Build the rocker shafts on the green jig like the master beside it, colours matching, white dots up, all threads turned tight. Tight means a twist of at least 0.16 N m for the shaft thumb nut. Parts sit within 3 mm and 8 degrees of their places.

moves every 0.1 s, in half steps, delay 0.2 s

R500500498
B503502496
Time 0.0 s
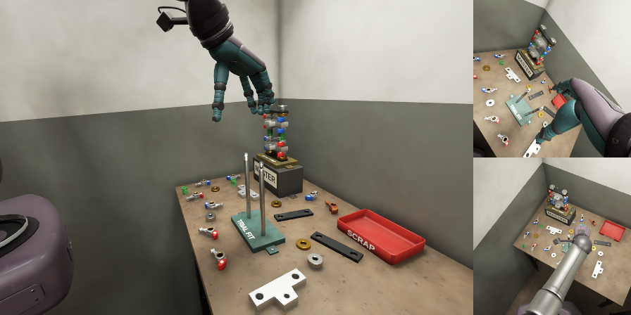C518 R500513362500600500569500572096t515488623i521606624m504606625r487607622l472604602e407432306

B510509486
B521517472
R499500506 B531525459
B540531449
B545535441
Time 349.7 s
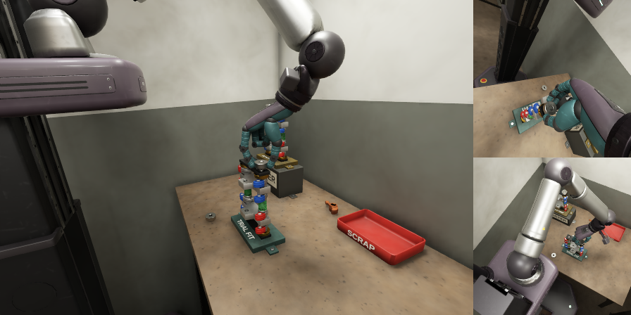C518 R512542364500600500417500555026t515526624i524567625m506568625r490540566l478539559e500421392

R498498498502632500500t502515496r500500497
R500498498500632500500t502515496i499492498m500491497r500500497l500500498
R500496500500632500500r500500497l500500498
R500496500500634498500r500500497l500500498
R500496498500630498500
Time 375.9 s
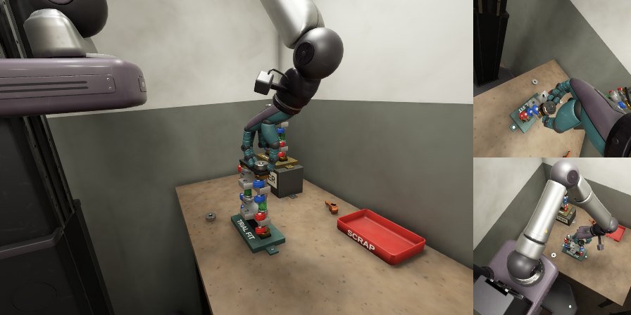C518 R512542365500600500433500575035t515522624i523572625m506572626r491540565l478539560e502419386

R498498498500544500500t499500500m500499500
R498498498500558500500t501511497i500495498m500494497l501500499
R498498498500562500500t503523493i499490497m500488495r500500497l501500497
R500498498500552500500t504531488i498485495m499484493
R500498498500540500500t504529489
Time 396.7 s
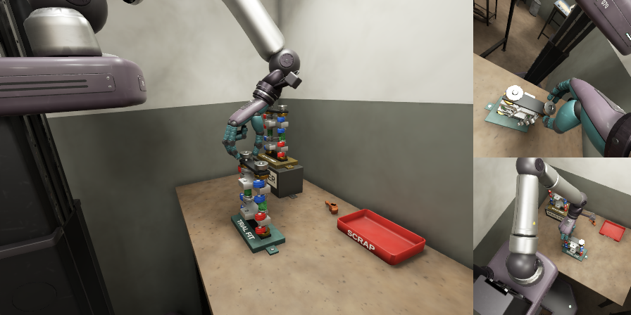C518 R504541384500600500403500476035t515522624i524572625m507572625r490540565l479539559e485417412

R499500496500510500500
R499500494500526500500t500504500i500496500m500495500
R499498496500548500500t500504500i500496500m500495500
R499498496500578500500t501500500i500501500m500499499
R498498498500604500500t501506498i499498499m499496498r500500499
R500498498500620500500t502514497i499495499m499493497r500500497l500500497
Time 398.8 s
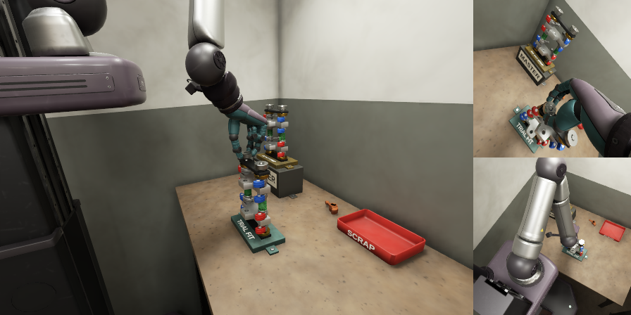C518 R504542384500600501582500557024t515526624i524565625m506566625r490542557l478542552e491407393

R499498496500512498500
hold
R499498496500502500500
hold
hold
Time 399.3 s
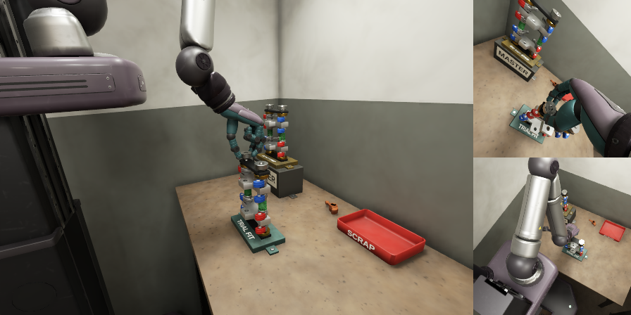C518 R504542384500600500591500542024t514527624i524566625m507566625r490542556l478542551e489407396

hold
R500498498500496500500t501513497i498494499m499493498r500501500
R500500498500490500500t500504499i499498499m500498499
R500500498500472500500t500499500i500501500m500501500r500499500
R498500498500450500500t500497500i501503500m501503500r500499500
R498500500500420500500t499496500i501504500m500505500
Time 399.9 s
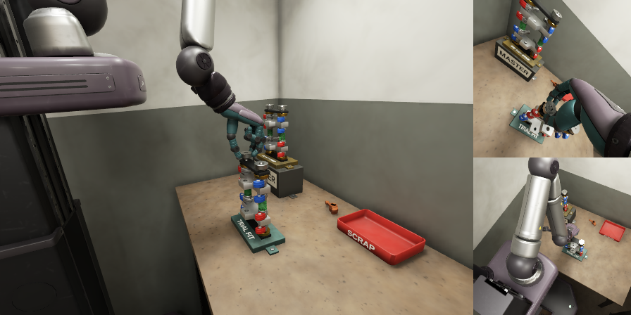C518 R504542384500600500589500546026t515525624i524567625m506567625r490542556l478542551e490407395

R498500500500392500500e524504456
R498498498500374500500i500502500m500502500
R497498495500364500500e517514483
R497498493500362500500t500501500
R495500493500360502500
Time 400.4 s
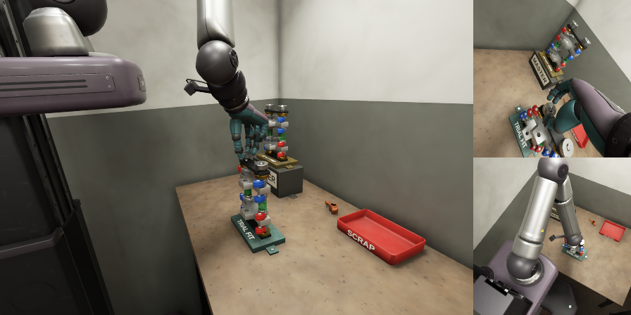C518 R504542385500600500547500588035t514521624i525571625m507571626r490542556l478542551e493407388

R497500493500360502500
R497500493500360502500
R497498493500360502500
R497498495500362502500m500501500r500499502l500499501
R499498496500362502500i499501500r500499504l500499503
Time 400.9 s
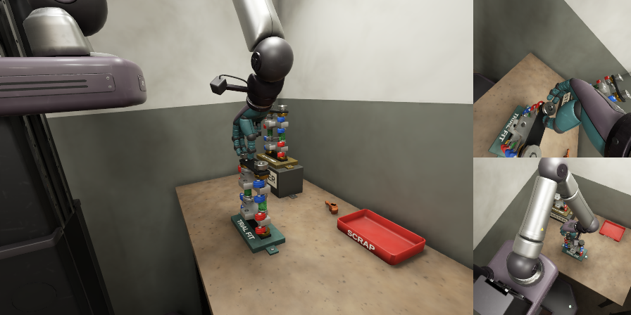C518 R504542385501600500454500589034t514522624i525571625m507571626r490542556l478542551e495412391

R498500498500366500500t501500500
R500500498500382500500r500500506l501499505
R500498498498406500500
R500498498498440500500r500500504l500500503
Rl500500502
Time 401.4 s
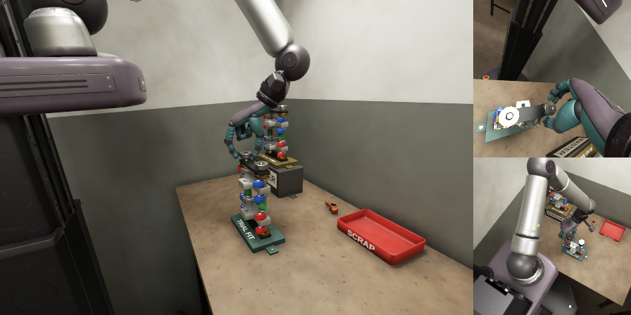C518 R504542384500600501402500519035t515522624i524572625m507572626r490540562l478540556e491416404

Rr500500502l500500502
hold
hold
R498500498500504500500t500505500i500496500m499494500l501499501
R499498496500510500500
R499498496500528500500i500496500m500494500
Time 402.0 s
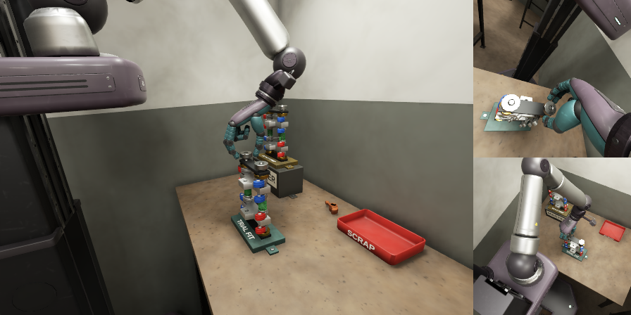C518 R504542384500600500400500500035t515522624i524572625m507572626r490540566l478540559e488417408

R499498496500550500500t500499500i500496500m500496499
R499500496500582500500t500501500i500501500m500498499
R499500496502610500500t501508498i499498499m500496498r500500499l500500499
R498500498502630500500t502516496i499495498m500493497r500500497l500500497
R500498498502638500500t502520494i499492498m500490496l501500497
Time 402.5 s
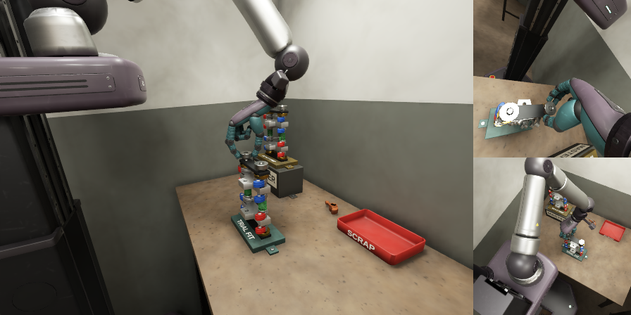C518 R504542384500600499405500530028t515524625i524567625m506567626r490540566l479539560e492416402

R498498498500642500500t503518495r500500497
R498496498500642500500r500500497l501501497
R498496498500642500500
R498496498500638498500r500500497
R499496496500622498500m499491497r500500497l500500498e493478472
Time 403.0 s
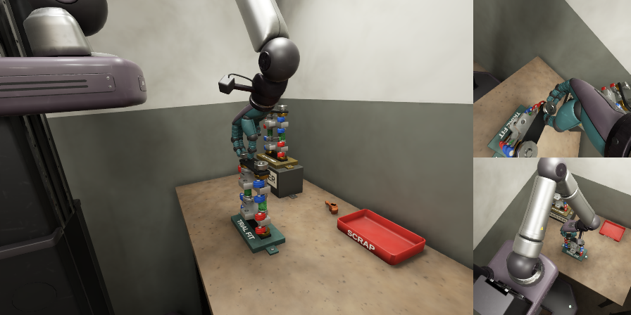C518 R504542384500600500460500592024t514527624i524566625m507566625r490540562l480539556e495412392

R499498496500596500500t502515497i499495499m499492498l500500498
R499498496500562500500t502513497i499496499m499493498r500501497l500500498
Rt502511497l500501498
hold
Rr499501499
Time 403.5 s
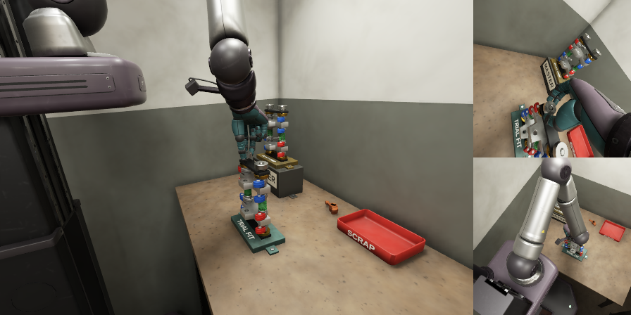C518 R504542384500600500536500593024t515527624i524566625m506566626r491540558l479540553e494408386

hold
Rr499501499l500501499
Rt500508498i500496499m500495498l500501500
R498498500500498500500t500503500i500499500m500498500
R498498500500490500500t500499500i500501500m500501500r500500501l500499501
R498500500500472500500t500497500i500503500m500503500
R498500500500450500500t500497500i500504500m500504500
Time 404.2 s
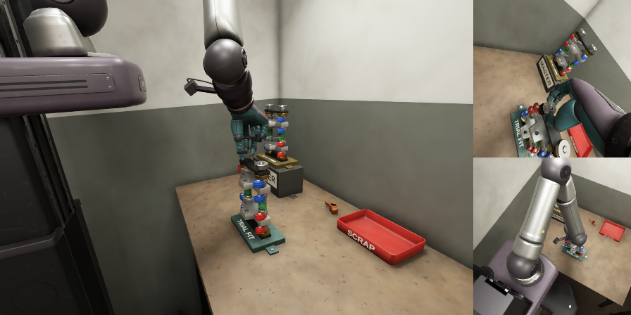C518 R504542384500600500541500591025t516527624i524567625m506567626r490542556l478542551e494408386

R498500500500418500500i500503500m500503500l501500500
R498500498500390500500i500501500e506520525
R498498498500370500500m500502500r500499500
R499498496500362500500
R497498495500360502500r500499501l500499501
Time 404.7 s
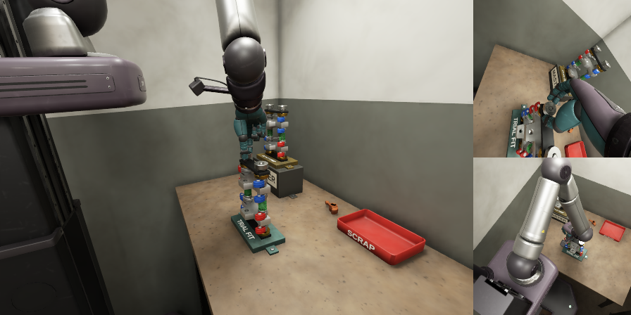C518 R504542384500600500503500600033t516523624i524571625m506571626r490542557l478541552e495409387

R497498495500358502500r500500501
R497500495498358502500r500500502l500500502
R499500496498362500500t500499500r500499504l500500503
R498500498500380500500i500501500r500499504
R500498498500404500500r500500504l500500503
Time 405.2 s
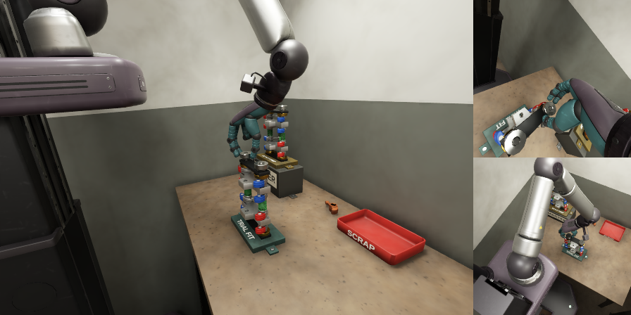C518 R504542384500600500419500559034t516523624i524571625m506572626r490541558l478540553e493415398

R500498498500438502500r500501503l500500503
Rm501500499r500501503l500500502
Rr500500502l501500502
hold
Rr500499501
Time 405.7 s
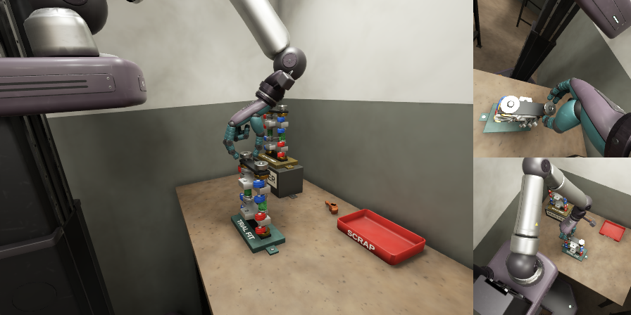C518 R504542384500600500400500501035t515522624i524572625m506572626r490541564l478540557e488417408

Rl500499501
Rt500505500i500496500m500496500r500500501
R498500498500504500500
R499498496500510500500i500496500m500496500
R499498496500528500500t499499500i500496500m500496500
R499498496500550498500i500496500m500496500
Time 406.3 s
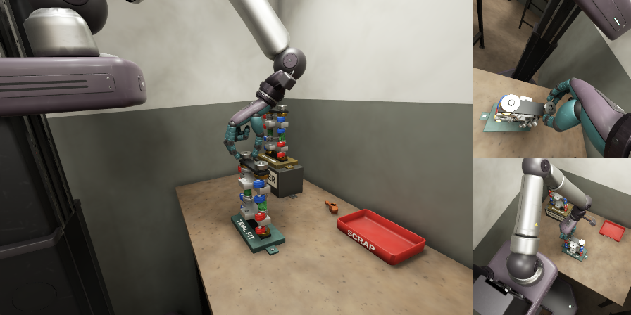C518 R504542384500600500400500501028t515525625i524568625m507568625r490540566l478539559e488417408

R499500496500582498500t501507499i499498500m500498500r500500499
R500500498500610500500t502516496i499497499m499496498r500500497l501501498
R500500498500630500500t503521494i499494498m499493497
R500498498502638500500t502519495r500500497l501501497
R498498498502642500500t502518495i499492498m500491497r500500497
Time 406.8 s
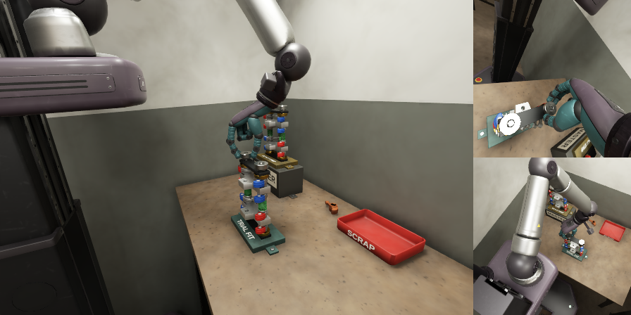C518 R504542384500600499411500546025t515526624i523566625m506567625r490540564l479539558e492416402

R498498498502642500500r500500497l500500498
R498498500500642500500r500500497l500500498
R500498500500638500500r500500497l500500498
R500496498500620500500
R499498496500596498500r500501497l500501498
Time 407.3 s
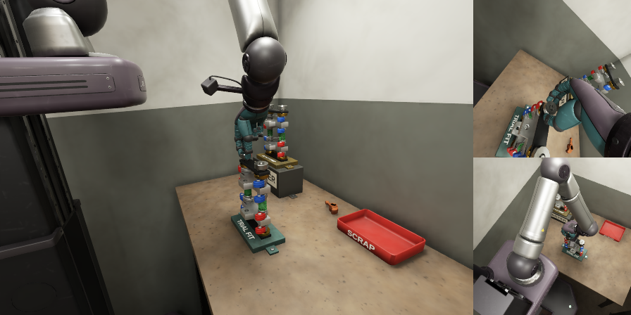C518 R504542384500600500489500599024t515527624i524566625m506567625r490540560l479540555e495411389

R499498496498562498500
hold
Rr500501499l500501498
R500498498500504500500
hold
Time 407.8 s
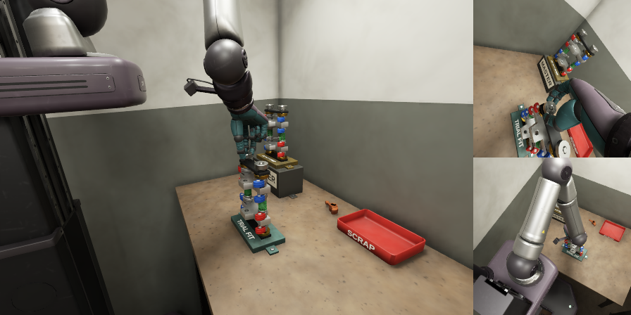C518 R504542384500600500541500591024t515527624i524566625m506567625r490541557l478541552e494407385

Rr499501499
hold
Rt501513496i499494498m500493497
R498498498500496500500t500505499i500498499m500498499r501500500
R498498500500490500500t500499500i500501500m500501500
R498498500500472500500t500497500i500503500m500503500
R498498500500452500500t500496500i500504500m500504500e503508507
R498500500500420500500
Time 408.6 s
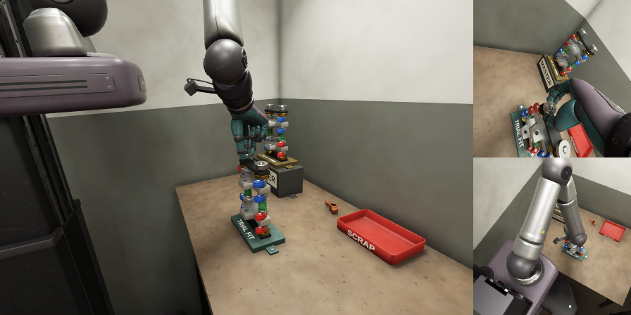C518 R504542384500600500540500592026t515526624i524567625m507568625r491542556l478542551e494407385

R498500498500394500500i500502500
R499500496500376500500
R499500496500368500500r500498502l500498502e502530547
R497500495500366502500
R497500495500364502500r499499504l501498502
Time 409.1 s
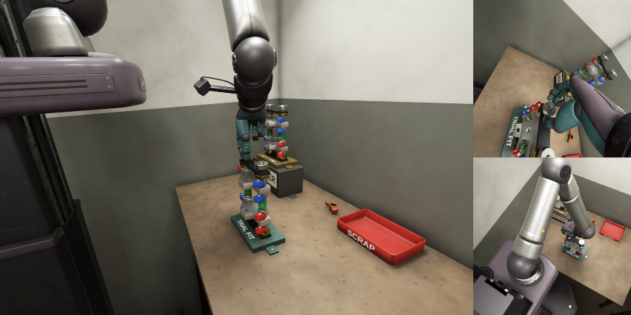C518 R504542385501600500477500597034t515522624i524571625m507572625r491542556l478542551e495411390

R497498495500364502500i500501500r499499503l501499505
R499498496500366500500r500499503
R499498496498384500500r500500505
R500498498498408500500l500500502
R500498498498442500500r500501503l500500502
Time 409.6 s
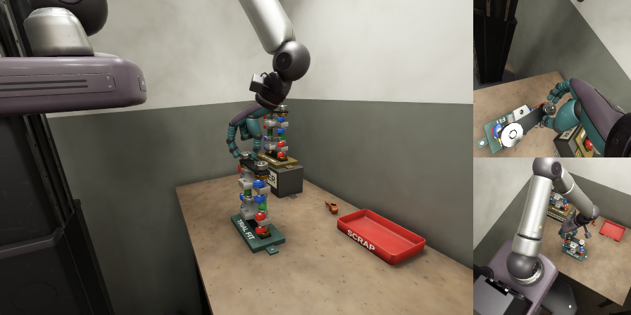C518 R504542384500600501408500540035t515522624i524572625m507572625r490540561l479539556e492416402

Rr500500502
Rl500500502
hold
hold
R499500496500504500500t500504500i499496500m500495500
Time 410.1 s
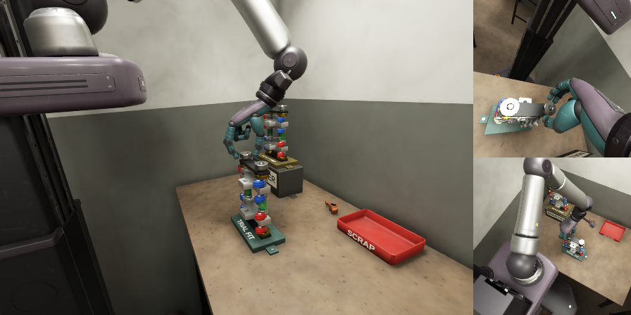C518 R504542384500600500400500508035t515522624i524572625m507572625r490540565l479539559e489416407

R499500496500510500500
R499500496500528500500t500504500i500496500m500495500
R498500498502548500500t500499500i500496500m500495500
R498498498502580500500i500496500m500499500
R498498498502606500500t501504499i500499500m500498499
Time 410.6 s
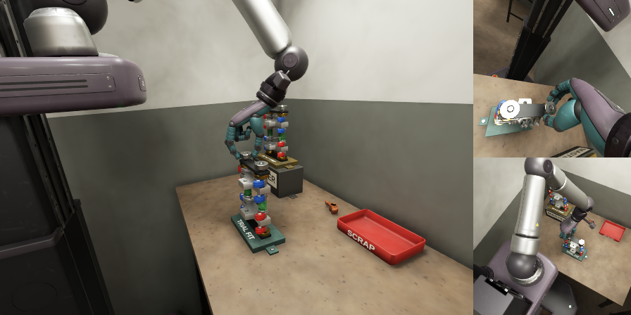C518 R504542384500600500401500516028t515525624i524568625m507568626r490540566l479539560e490417406

R501498496500624500500t501513497i499498499m499496498r500501498l500500498
R501498496500632500500t502519496i499495499m499492497r500500497l501500497
R498498498500634500500t502515497
R498498498502636500500i499494498r500500497l501501497
R498498500502636500500t502514496i499493498m500492497r500500497
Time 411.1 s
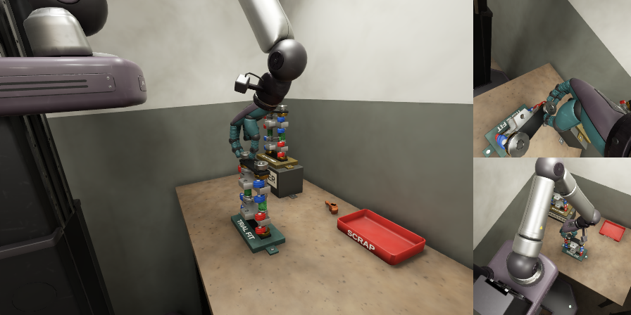C518 R504542384500600500447500585024t515527624i524567625m506567625r490540563l479539557e495413393

R500498498500634500500t502517495m500492497l500500498
R500498498500616500500r500500497l500500498
R499498496500592500500t501515495i499494498m500493497l500500498
R499498496500558498500t501513497i499495499m500494498r500501497l500501498
Rt501511497i499496499l500501498
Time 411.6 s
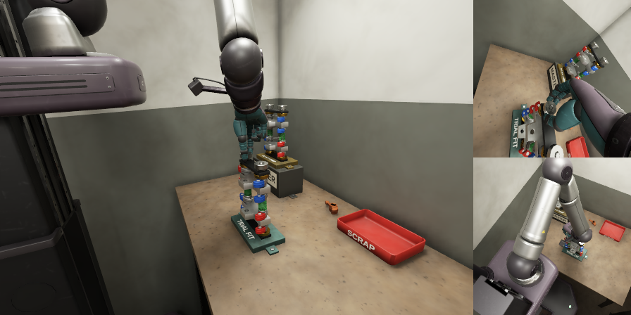C518 R504542384499600500529500596024t515527624i524566625m506566625r491540559l479540554e495408385

Ri499495499m500494498
R500498498500504500500r499501499l500501498
Rr499501499
Rt500511497i499494498
Rr500501499
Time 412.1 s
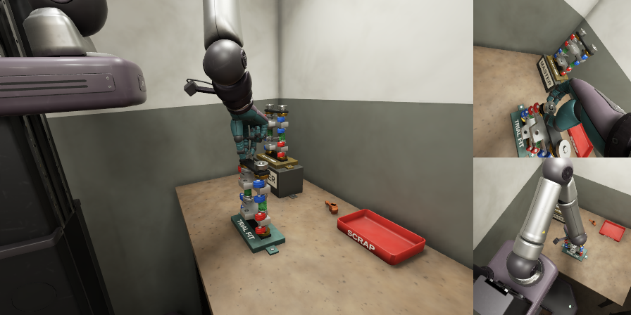C518 R504542384500600500541500591025t515527624i524567625m506567625r490541557l478541551e495407384

Rt500508498i499496499m500495498
R498498498500498500500t500503500i500499500m500498500
R498500500500490500500t500499500i500501500m500501500r500499501
R498500500500472500500t500497500i500503500m500503500
R498500500500448500500t500497500i500504500m500504500e503508509
R498500500500414500500m500503500
R498500500500386500500m500502500r500500501l500499501
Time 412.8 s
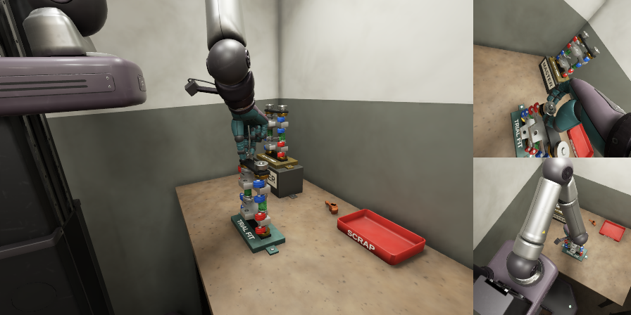C518 R504542384500600500533500594030t515524624i524569625m506569625r490541557l478542551e495408385

R499498496500366500500t500499500r500500502
R497498495500356500500l500499501
R497498493500354500500l500500501
R497500495498352500500
R499500496498352502500r500500502l501499503
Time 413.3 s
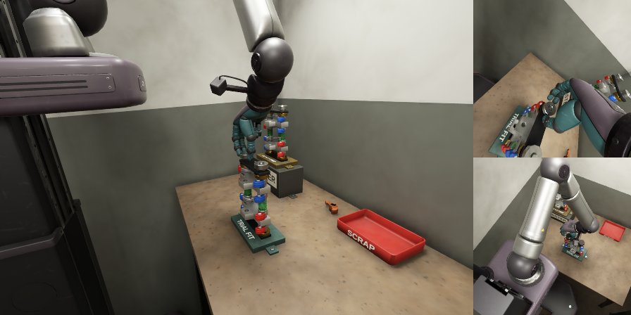C518 R504542384501600501445500583034t515522624i524572625m506572625r490541559l478541552e495412392

R499500496498352502500r500499504l501499504
R501498496498354502500r500499504l500499503
R500498498500358500500r500499505l500500502e437524604
R500498498500376500500r500500502l500500502e425530611
R498498500500400502500t500499500r500500502e422534604
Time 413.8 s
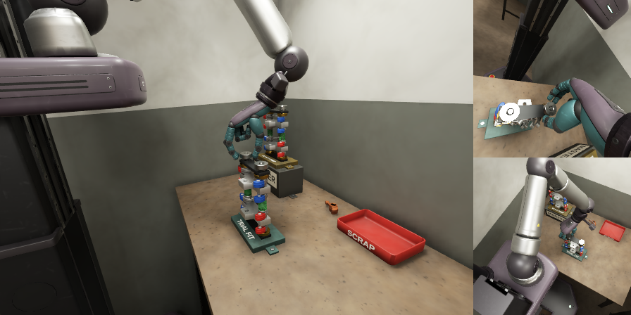C518 R504542384500600500400500507034t515522624i524572625m506572625r490540563l478540556e490416404

R498498500498436502500r500500501l500500502
hold
Rr500500501
R501500496l501500501
hold
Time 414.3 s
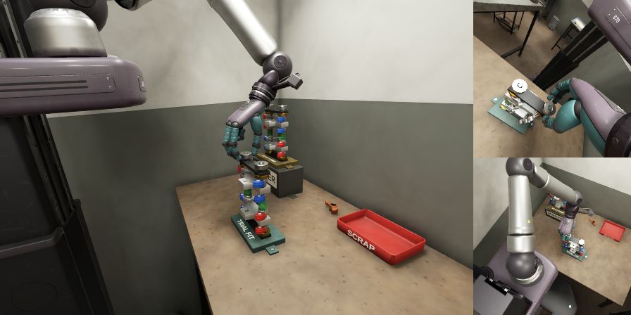C518 R504542384500600500411500454035t515522624i524572625m506572625r490540565l478540558e478421421

hold
R498498498502504498500t500505500i500495500m500495500
R498498498502510498500
R499498496500528500500i500495500m500495500
R499500496500552500500t500501500i500499500m500499500
R499500496500586500500t501508498i499497499m500497498r500500499l500500499
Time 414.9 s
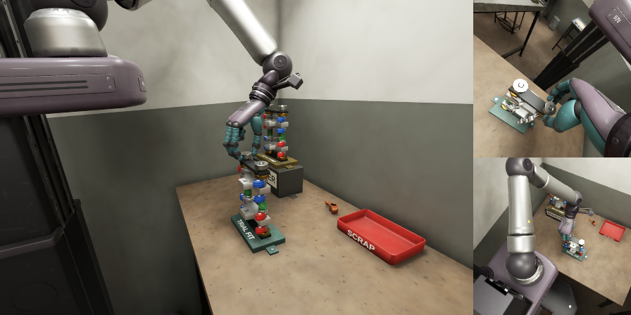C518 R504542384500600500411500455029t515524624i524568625m506568626r490540566l479540559e478421421

R499500496500614500500t502515496i499494498m500494497r500500497l500500497
R498498498502634500500t502519495i499492498m499491497
R498498498502644500500t503517495i499493498r500500497
R498498498502648500500t503518495i499492498m500491497r500500497l501501498
R500498498502648500500r500500497l501501498
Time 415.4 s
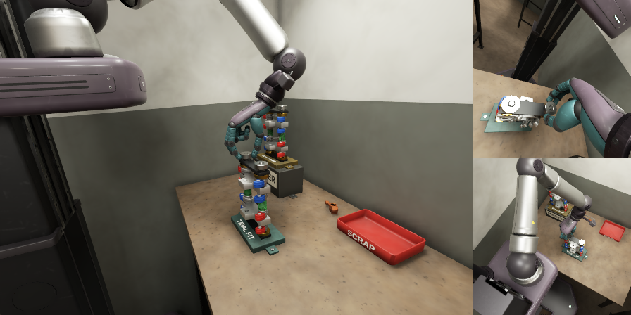C518 R504542384500600500402500521024t514527624i524565625m506566625r490540563l479540556e489421410

R500498498502648500500r500500497l500501498
R500498498500648500500r500500497l500500498
R500498498500648500500e508468453
R498498498500644500500r500501498l500501498
R499496496500626500500
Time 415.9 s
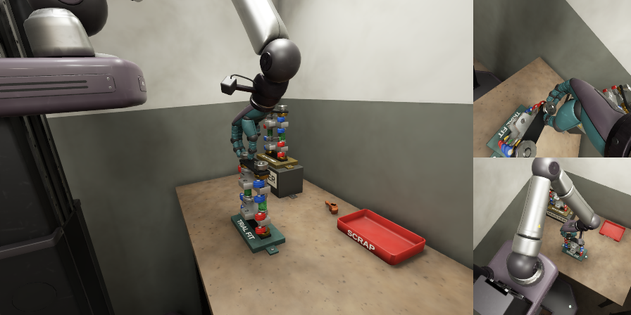C518 R504542384500600500458500591024t515527624i524565625m507566625r491540560l479541554e494416399

R499496496500600500500
R499498496500564498500m499492497r499501499l500500499
hold
hold
R499498496500504500500r500501499
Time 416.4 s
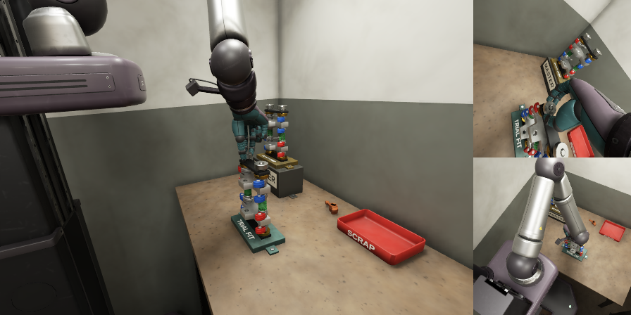C518 R504542384500600500536500593024t515527624i524565625m507566625r490541557l478542552e494412394

hold
hold
R498498498500496500500t502513497i499494498m500494498r500501499
R498498500500490500500t501504499i500498499m500498499r499500500
R498498500500474500500t500499500i500501500m500501500r500499500e499506508
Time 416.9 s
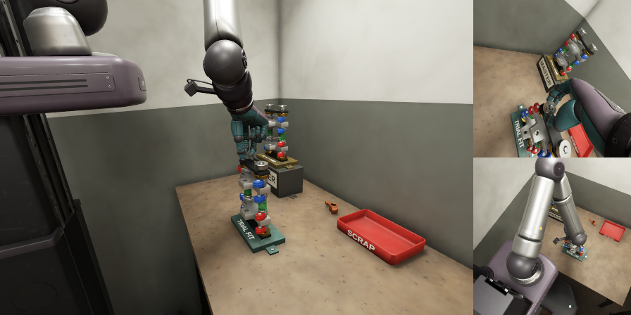C518 R504542384500600500541500591024t515527624i524566625m506566625r490542556l478541551e494411394

R498498500500454500500t500497500i500503500m500503500
R498500500500422500500t499496500i500504500m500504500
R498500500500396500500
R498500498500378500500e503528531
R499498496500372500500r500500501l500499501
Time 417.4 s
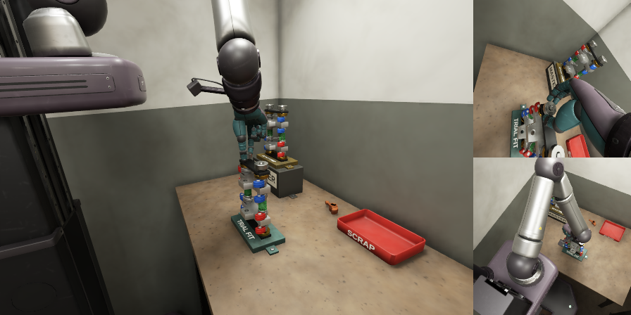C518 R504542384500600500513500599032t515523624i524570625m506570625r490541556l478541551e494413395

R497498493500370500500m500501500r500500503l501498502
R497498495500368502500i499501500r500499504l501498505
R499500496500368502500r500499507l500500504
R499500496498368502500l500500503
R501500496500368500500r500500504l500500502
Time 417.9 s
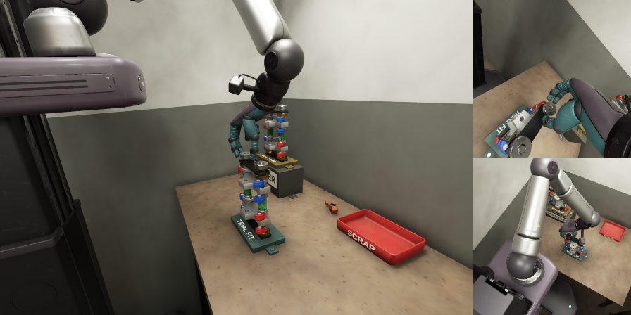C518 R504542384500600500431500572034t515522624i524571625m506572625r490541560l479539554e493418402

R498498498500370500500r500500502
R500498498500388500500r500500502l500500502
R500498498498410500500
R500498498498444500500l500500502
R500498498500470500500
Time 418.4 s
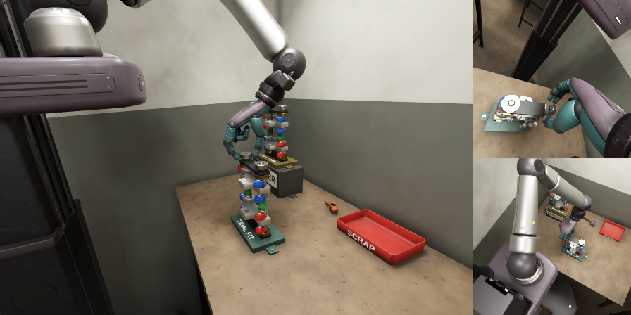C518 R504542384500600501400500494035t515522624i524572625m506572625r490540566l478539558e486421414

Rl501500501
R498500498
hold
hold
R498498498500504500500t500504500i500496500m500495500
R499498496500510500500
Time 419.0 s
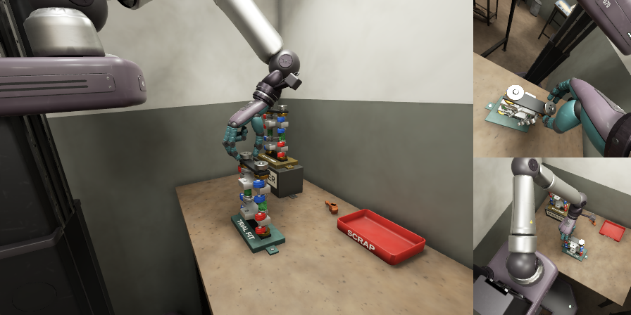C518 R504542384500600500403500476035t515522624i524572625m506572625r490540566l479539559e482421418

R499498496500528500500t500504500m500495500
R499500496500548500500t500499500i500496500m500496500
R499500496500578500500m501500500
R499500496500604500500t501500500i500499500m500499500
R500498498500620500500t501508499i500499500m500497499r500500499l500500499
